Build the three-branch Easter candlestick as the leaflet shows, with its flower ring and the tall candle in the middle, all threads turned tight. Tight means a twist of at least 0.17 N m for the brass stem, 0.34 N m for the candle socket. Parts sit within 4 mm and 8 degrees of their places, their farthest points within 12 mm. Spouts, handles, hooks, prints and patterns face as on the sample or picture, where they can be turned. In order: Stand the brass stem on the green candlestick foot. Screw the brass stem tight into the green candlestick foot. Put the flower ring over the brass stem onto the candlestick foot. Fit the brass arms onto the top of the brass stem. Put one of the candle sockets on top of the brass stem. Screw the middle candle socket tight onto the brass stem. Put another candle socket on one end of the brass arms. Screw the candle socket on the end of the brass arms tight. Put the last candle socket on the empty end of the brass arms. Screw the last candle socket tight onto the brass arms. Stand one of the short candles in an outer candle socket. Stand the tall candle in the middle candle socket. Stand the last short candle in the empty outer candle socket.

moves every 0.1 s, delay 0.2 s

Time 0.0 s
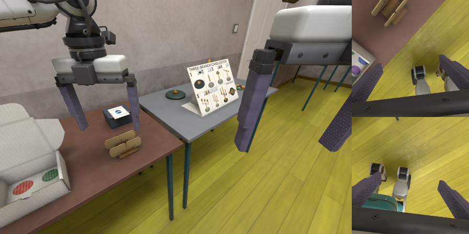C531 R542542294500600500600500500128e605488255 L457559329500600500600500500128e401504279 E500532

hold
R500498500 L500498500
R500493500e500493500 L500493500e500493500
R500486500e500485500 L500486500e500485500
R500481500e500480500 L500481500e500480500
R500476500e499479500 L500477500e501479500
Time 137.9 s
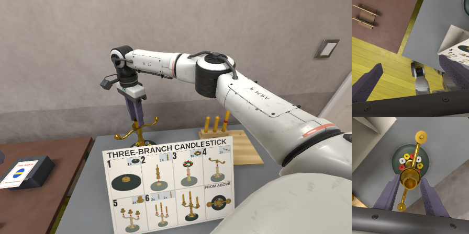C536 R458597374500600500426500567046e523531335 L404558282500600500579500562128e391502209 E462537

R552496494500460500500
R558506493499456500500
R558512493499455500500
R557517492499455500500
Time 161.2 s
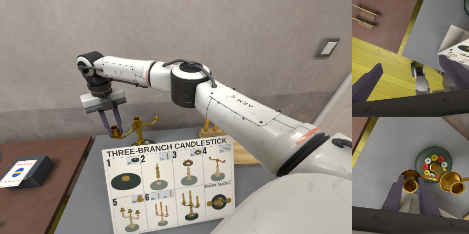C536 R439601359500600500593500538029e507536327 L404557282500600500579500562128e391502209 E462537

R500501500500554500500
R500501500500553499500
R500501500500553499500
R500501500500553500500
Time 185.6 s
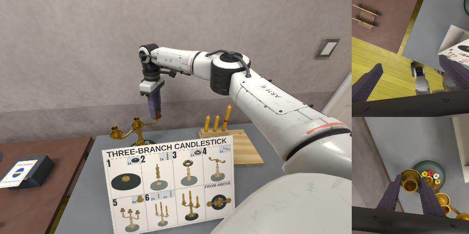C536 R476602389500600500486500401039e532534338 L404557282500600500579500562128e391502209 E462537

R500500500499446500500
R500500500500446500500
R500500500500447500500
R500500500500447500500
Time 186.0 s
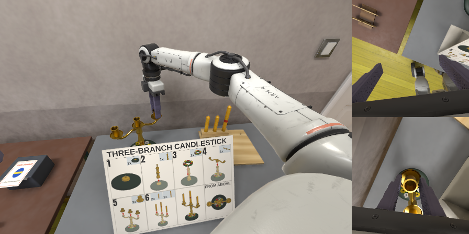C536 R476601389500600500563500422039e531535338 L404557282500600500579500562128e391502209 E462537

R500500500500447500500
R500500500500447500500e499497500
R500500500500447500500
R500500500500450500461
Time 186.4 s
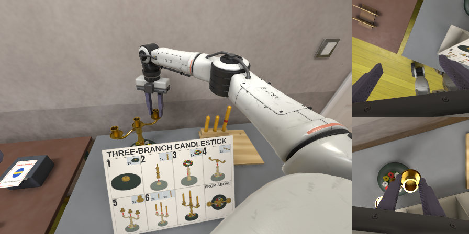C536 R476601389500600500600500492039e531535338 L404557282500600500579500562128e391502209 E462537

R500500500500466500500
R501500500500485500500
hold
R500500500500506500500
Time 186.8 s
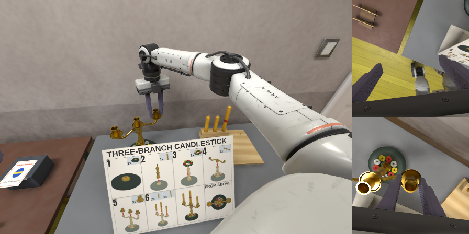C536 R476601389500600500586500551030e532535338 L404557282500600500579500562128e391502209 E462537

R500500500500526499500
R500500500500544500500
R500501500500552500500
R500500500500553499500
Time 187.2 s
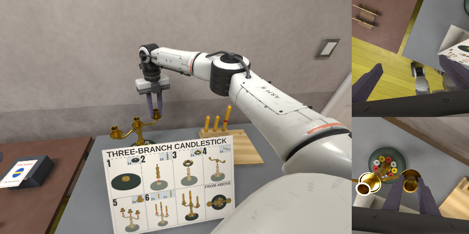C536 R476601389500600500596500527028e532535338 L404557282500600500579500562128e391502209 E462537

R500500500500554500500
R500500500500554500500
R500500500500554499500
R500500500500553500500
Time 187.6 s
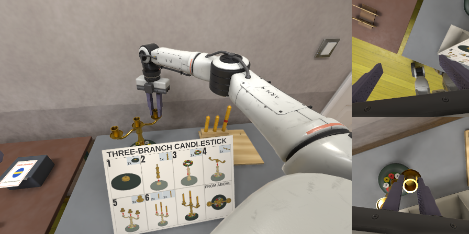C536 R476602389500600500586500449028e531535338 L404557282500600500579500562128e391502209 E462537

R500500500500553500500
R500500500500554500500
R500500500500554500500
R500500500500554500500e498496500
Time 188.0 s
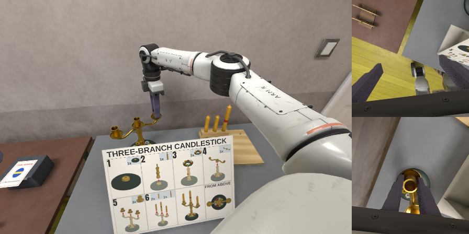C536 R476602389500600500521500402028e531534338 L404557282500600500579500562128e391502209 E462537

R500500500500554500500
R500500500500553500500
R500501500500553500500
R500500500500554499500
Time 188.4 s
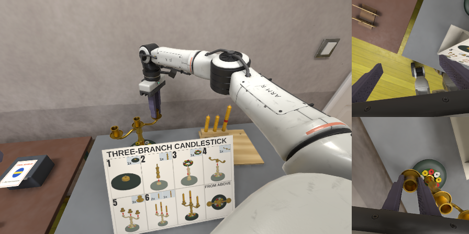C536 R476601389500600500443500418028e531533338 L404557282500600500579500562128e391502209 E462537

R500500500500554499500
R500501500500554500500
R500501500500554499500
R500500500500554499500
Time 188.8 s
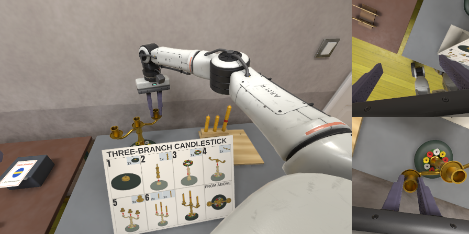C536 R476602389500600500401500486028e531533338 L404557282500600500579500562128e391502209 E462537

R500501500500553499500
R500501500500553499500
R501501500500554499500e499494498
R501501500500554499500
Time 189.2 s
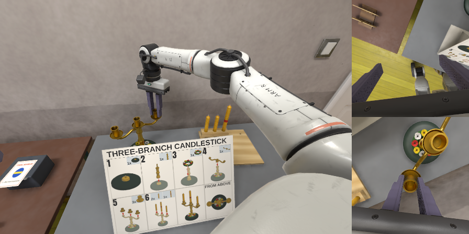C536 R476602389500600500422500562028e531533338 L404557282500600500579500562128e391502209 E462537

R500501500500554499500
R500501500500554499510
R500501500500553500500
R500501500500550500500
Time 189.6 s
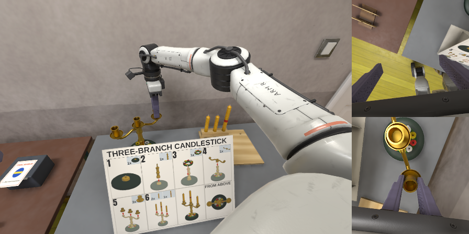C536 R476602389500600500493500600028e530531337 L404557282500600500579500562128e391502209 E462537

R500501500500531500500
R500500500500511500500
hold
hold
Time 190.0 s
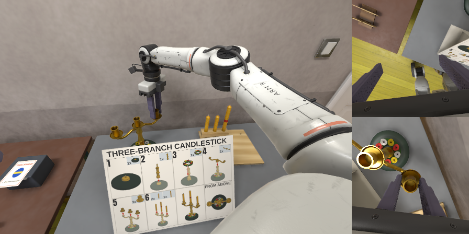C536 R476602389500600500549500587038e530530337 L404557282500600500579500562128e391502209 E462537

hold
hold
R500499500500477500500
R500499500500454500500
R500500500500447500500
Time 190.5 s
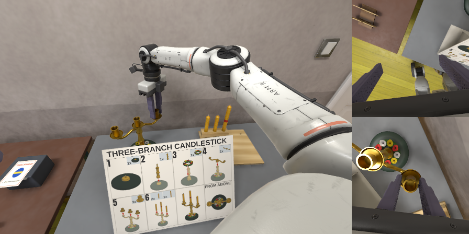C536 R476602389500600500537500593038e530530337 L404557282500600500579500562128e391502209 E462537

R500501500500447500500
R500501500500447500500
R500500500500447500500
R500500500500447500500
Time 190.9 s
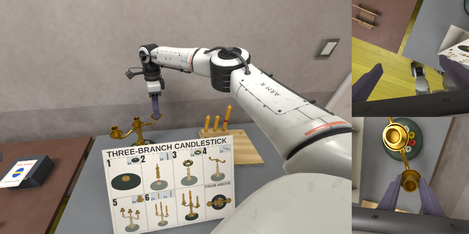C536 R476602389500600500458500591038e531532337 L404557282500600500579500562128e391502209 E462537

R500500500500446500500
R500500500500446500500
R500500500500447500500
R500500500500447500500
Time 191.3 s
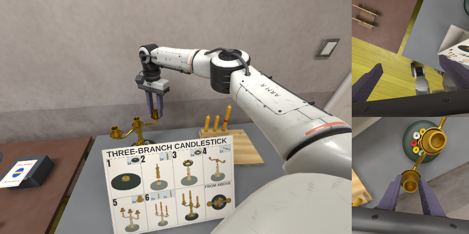C536 R476602389500600500405500531038e531532337 L404557282500600500579500562128e391502209 E462537

R500500500500447500500
R500500500500447500500
R500500500500447500500
R500500500500447500500
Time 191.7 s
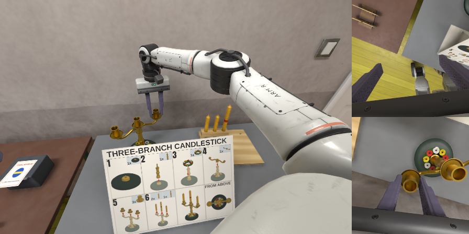C536 R476602389500600500412500453038e531533338 L404557282500600500579500562128e391502209 E462537

R500500500499446500500
R500500500499446500500
R500500500500447500500
R500500500500447500500
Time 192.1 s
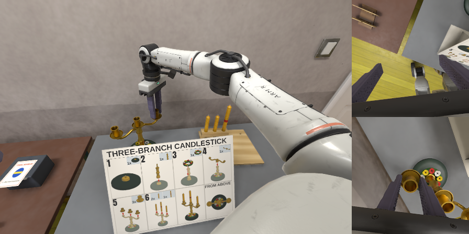C536 R476602389500600499475500403038e531534338 L404557282500600500579500562128e391502209 E462537

R500500500500447500500
R500500500500447500500
R500500500500447500500
R500500500499447500500e498499499
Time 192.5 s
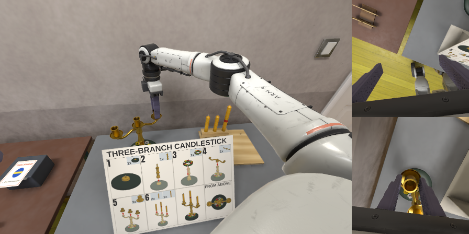C536 R476602389500600500553500415038e531535338 L404557282500600500579500562128e391502209 E462537

R500500500499446500500
R500500500500446500500
R500500500500447500500
R500500500500447500500
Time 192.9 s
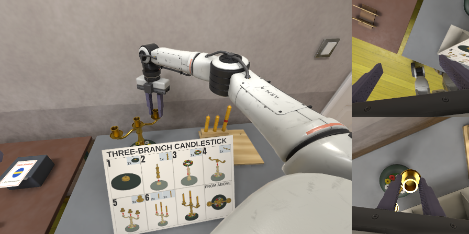C536 R476602389500600500598500481038e531535338 L404557282500600500579500562128e391502209 E462537

R500500500500450500462
R500500500500467500500
R500500500500485500500
R500500500500496500500
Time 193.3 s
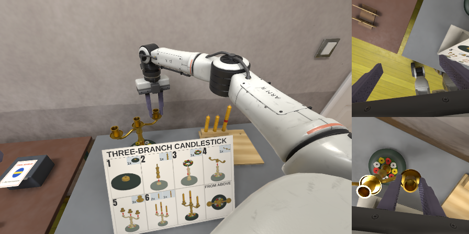C536 R476602389500600500588500547038e531535338 L404557282500600500579500562128e391502209 E462537

R500500500500506500500
R500500500500526500500
R500500500500544500500
R500500500500552500500
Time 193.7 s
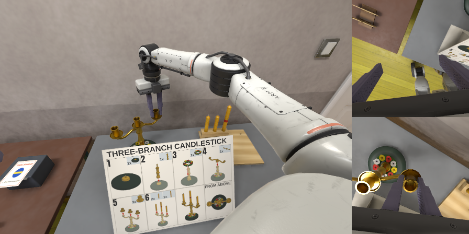C536 R476602389500600500594500535029e531535338 L404557282500600500579500562128e391502209 E462537

R500500500500553500500
R500500500500553500500
R500500500500553500500e499497500
R500501500500553500500
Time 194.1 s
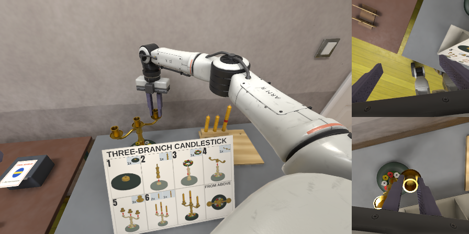C536 R476602389500600500590500457029e531535338 L404557282500600500579500562128e391502209 E462537

R500501500500554500500
R500500500500554499500
R500500500500553499500
R500501500500553500500
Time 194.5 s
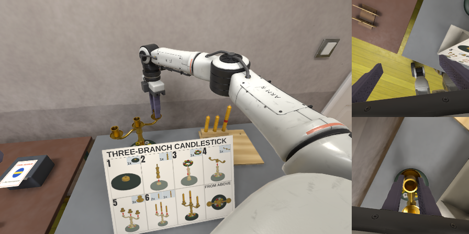C536 R476602389500600500530500405029e531534338 L404557282500600500579500562128e391502209 E462537

R500501500500554500500
R500500500500554500500
R500501500500553500500
R500501500500553500500e500494499
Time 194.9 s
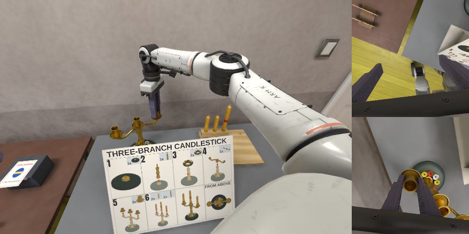C536 R476602389500600500451500413029e531534338 L404557282500600500579500562128e391502209 E462537

R500501500500553499500
R500501500500553499500
R500501500500554500500
R500501500501554499500
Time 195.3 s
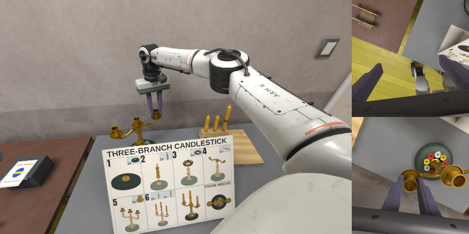C536 R476602389500600499403500476029e530532337 L404557282500600500579500562128e391502209 E462537

R500501500500553499500
R500501500500553499500
R500501500500553499500
R500501500500553499500
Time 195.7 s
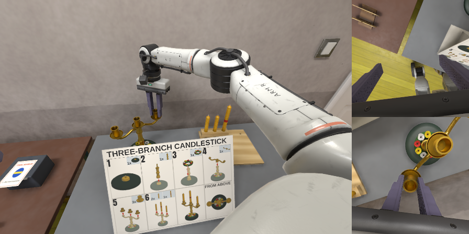C536 R476602389500600500416500554029e531532337 L404557282500600500579500562128e391502209 E462537

R500501500500554499500
R500501500500554500500
R500501500500553500510
R500501500500553500500
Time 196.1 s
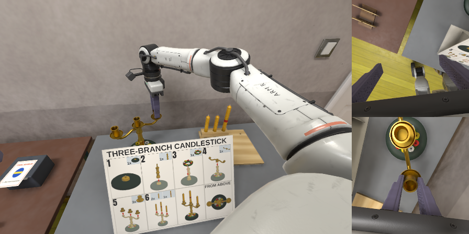C536 R476602389500600500482500598029e531531337 L404557282500600500579500562128e391502209 E462537

R500501500500550500500
R500501500500531500500
R500500500500511500500
hold
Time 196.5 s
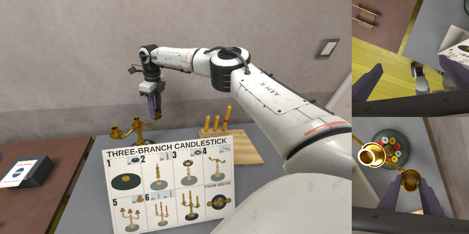C536 R476602389500600500547500588039e531531337 L404557282500600500579500562128e391502209 E462537

hold
hold
hold
R500500500500477500500
R500500500500454500500
